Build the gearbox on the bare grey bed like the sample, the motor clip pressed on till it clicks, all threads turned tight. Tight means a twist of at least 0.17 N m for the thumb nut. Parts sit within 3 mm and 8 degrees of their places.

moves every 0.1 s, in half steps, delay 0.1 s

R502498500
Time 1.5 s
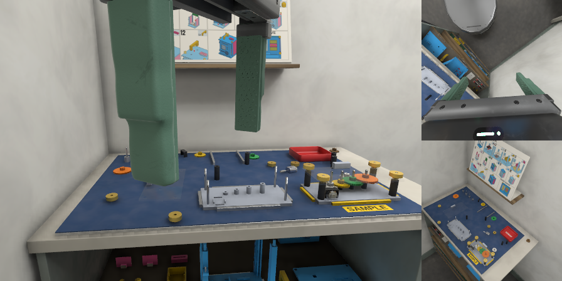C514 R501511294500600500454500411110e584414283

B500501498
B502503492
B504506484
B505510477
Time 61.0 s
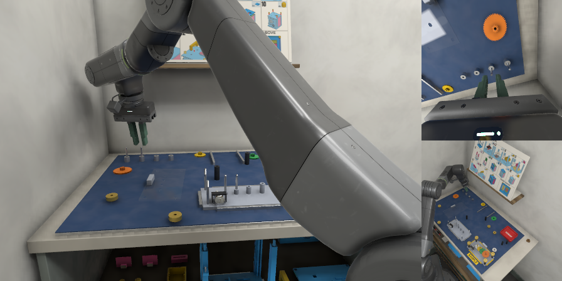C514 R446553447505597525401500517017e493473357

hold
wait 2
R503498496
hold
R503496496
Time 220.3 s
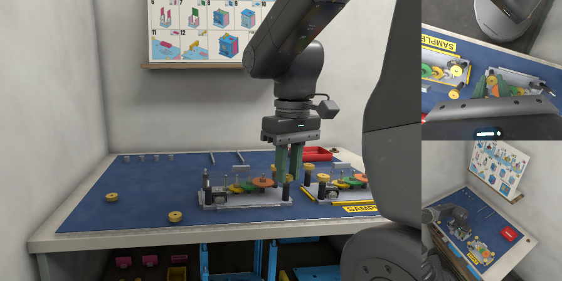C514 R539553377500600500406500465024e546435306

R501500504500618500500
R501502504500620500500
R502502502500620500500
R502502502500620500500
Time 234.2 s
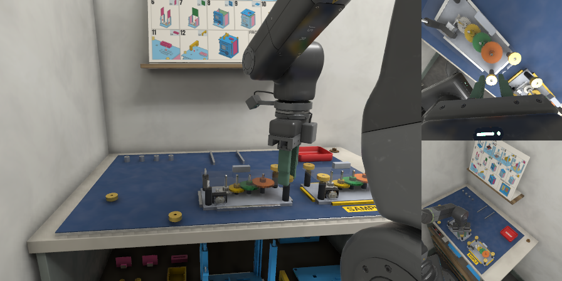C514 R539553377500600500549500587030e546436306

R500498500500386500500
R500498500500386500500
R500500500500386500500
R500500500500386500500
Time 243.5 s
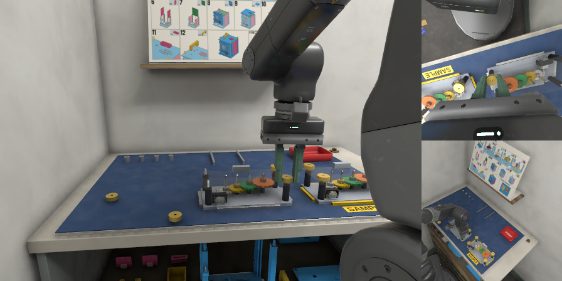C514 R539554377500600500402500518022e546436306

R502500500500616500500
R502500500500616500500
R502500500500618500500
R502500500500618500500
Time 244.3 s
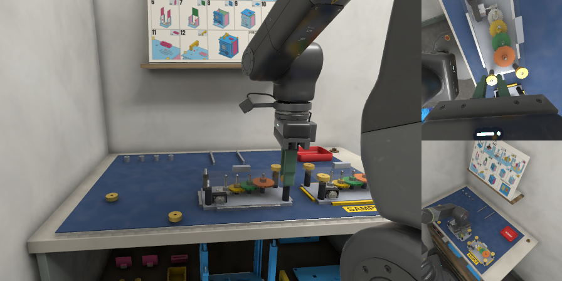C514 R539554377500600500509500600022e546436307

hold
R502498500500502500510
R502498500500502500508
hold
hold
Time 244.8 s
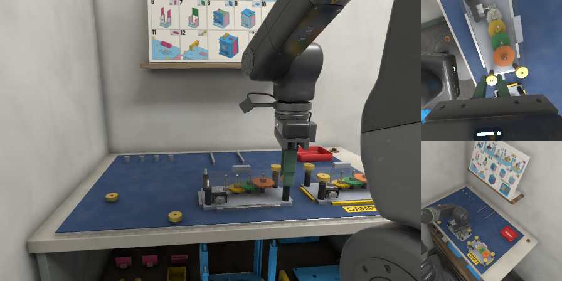C514 R539554377500600500510500599026e546436307

hold
hold
R500492500
R500476500
R486466496500482500500
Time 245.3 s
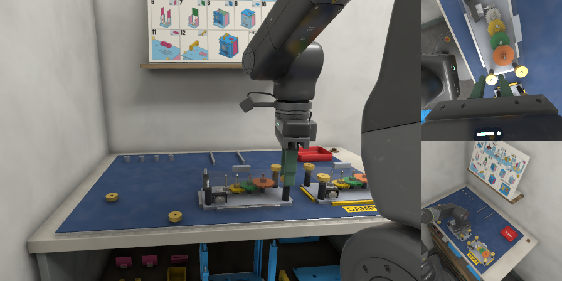C514 R539553377500600500511500599030e546436306

R462462486500452500500
R436474480500424500507
R419492476500404502500
R409506472500392502500
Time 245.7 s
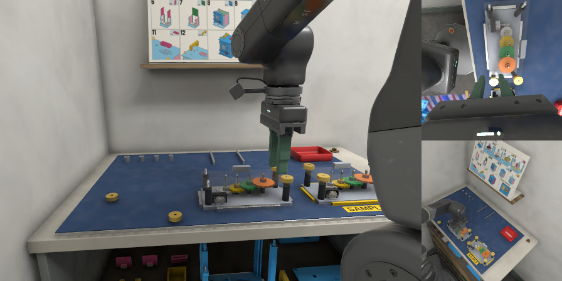C514 R532546375501600500479500598030e548435300

R405510472500388500500
R405512472500390500500
R405512472498390502500
R405512472498390502500
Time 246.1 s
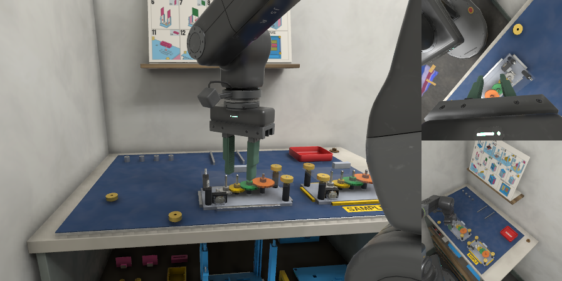C514 R512548369501600501415500552037e546435302

R405514472500390502500
R413522473500396502500
R423536476500406502500
R444544484498430502500
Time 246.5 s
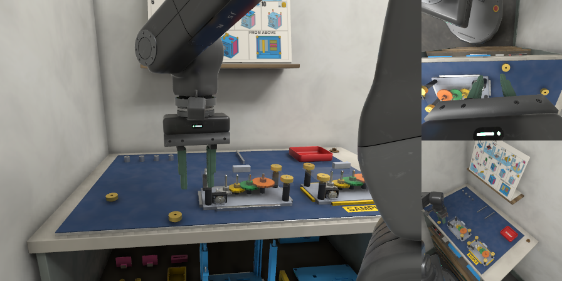C514 R492551363500600501403501475037e538436306

R471544492498460502500
R490532497500482502500
R498514500
hold
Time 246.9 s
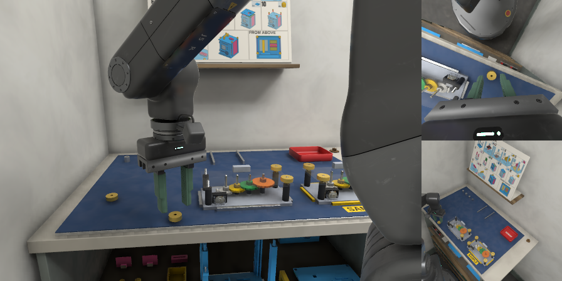C514 R484560361500600500418500442037e529438311

hold
hold
R502512500
R504522501
R502526500
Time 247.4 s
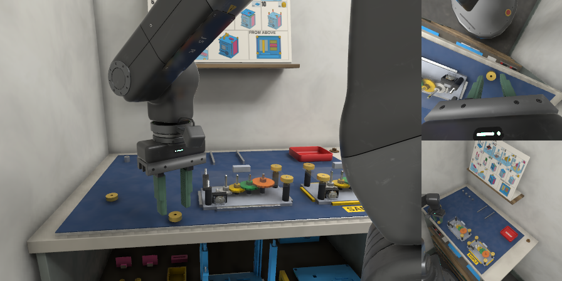C514 R484561361500600500418500442037e529438312

R502520500500500500463
R502512500
hold
hold
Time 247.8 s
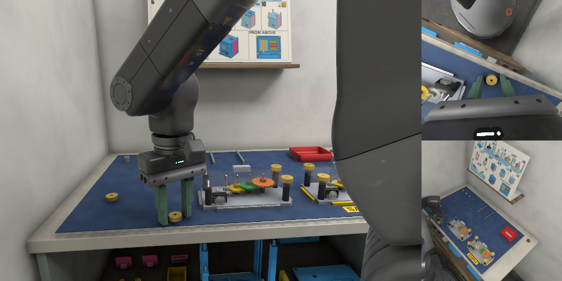C514 R484565361500600500418500442037e526439314

hold
hold
hold
R500492500
R502482500500496500500
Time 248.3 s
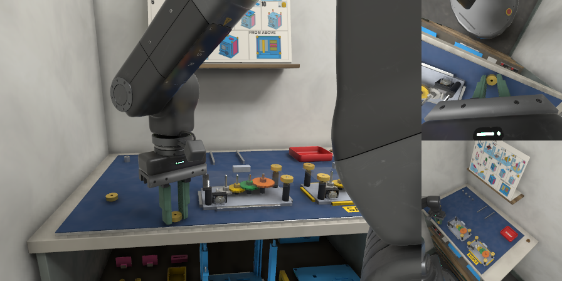C514 R484566361500600500418500442022e525439314

R506464503500472500500
R509452505500444500500
R515454510500420500500
R518462513500404500500
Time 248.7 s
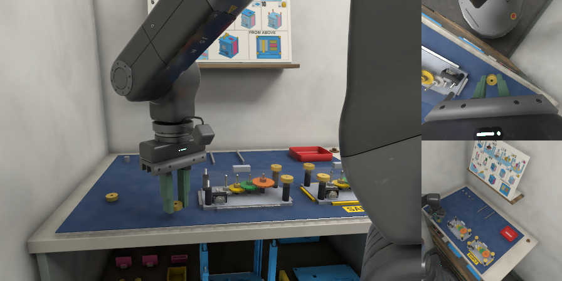C514 R484559362500600500432500426022e530438311

R518470515500396500500
R520476515500394500500
R520480515500394500500
R520482515500394500500
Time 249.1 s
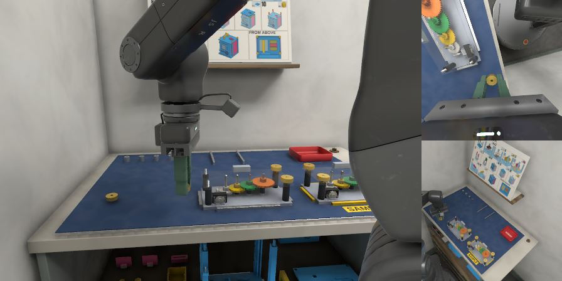C514 R488552365500600499500499400022e535437309

R520484515500394500500
R520486515500394500500
R520488515502394502500
R520490515500394502500
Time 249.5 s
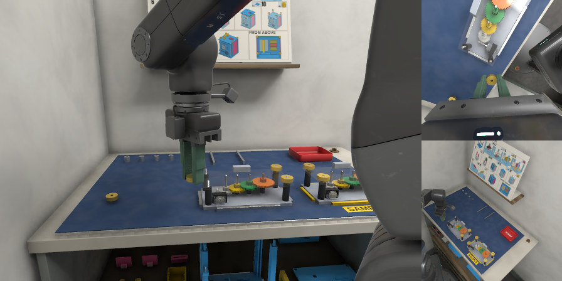C514 R492549368501600499571499429022e537436308

R522492515500394500500
R520494515500394500500
R518496513502400500500
R517502511502410500500
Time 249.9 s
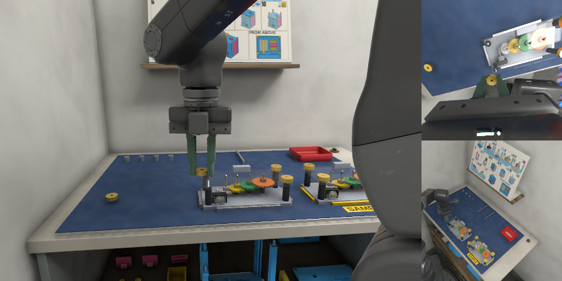C514 R497547371500600499600500500022e539436308

R513510508500434500500
R507514505500456500500
R504508503500478500500
R502502500
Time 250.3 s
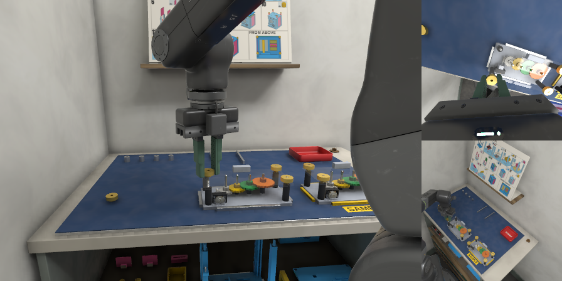C514 R499549373500600500587500550022e538436309

hold
hold
R500502498
R500506500
R500514500
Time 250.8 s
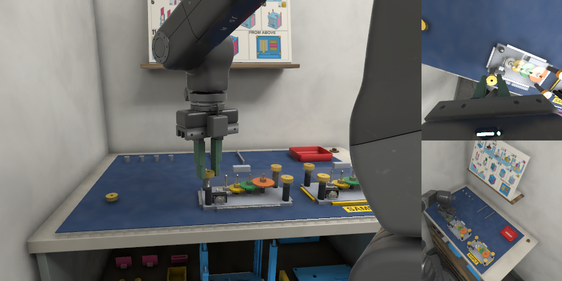C514 R499549373500600500585500552022e538436309

R502516500
R502510498
hold
R502500500500498500500
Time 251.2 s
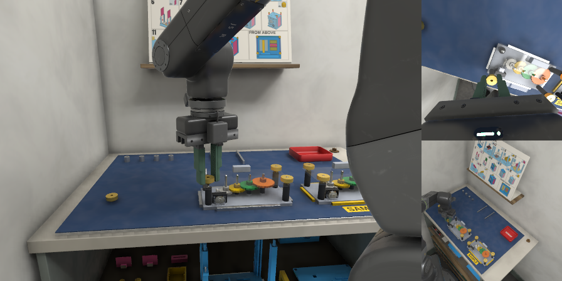C514 R499552373500600500585500552022e537437311

hold
hold
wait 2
R500502500
R500504500500508500500
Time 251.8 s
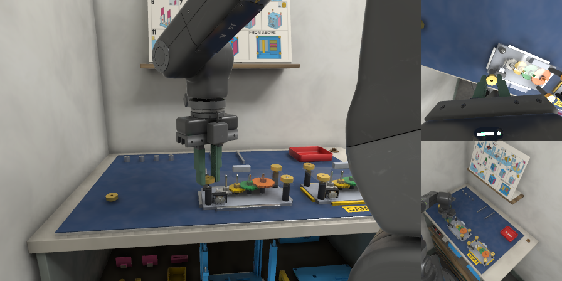C514 R499552373500600500585500553022e536437311

R502502498500550500500
R502500500500594500500
R502500500500614500500
R502500500500618500500
